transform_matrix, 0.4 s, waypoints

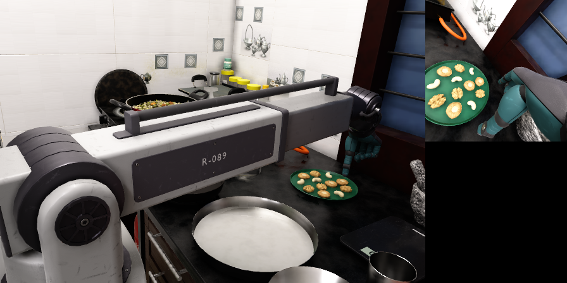R 814 141 937, -1 0 -100, 94 35 -1, 65, tips 15 -10 122, 15 103 119, 6 37 87, -8 32 79, -18 33 71. Base. Camera 18 -405 1319, 48 80 -35, 86 -50 5
matrix: -0.354 0.935 -0.009 0.814 0.935 0.354 -0.001 0.141 0.002 -0.009 -1.000 0.937; gripper: 0.065; thumb: 0.015 -0.010 0.122; index: 0.015 0.103 0.119; middle: 0.006 0.037 0.087; ring: -0.008 0.032 0.079; little: -0.018 0.033 0.071
base: 0.000 0.000 0.000

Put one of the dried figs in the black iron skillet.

matrix: -0.436 0.900 -0.017 0.821 0.900 0.436 -0.006 0.164 0.002 -0.018 -1.000 0.911; gripper: 0.047; thumb: 0.015 0.003 0.122; index: 0.015 0.091 0.122; ring: -0.008 0.032 0.078; little: -0.018 0.032 0.071
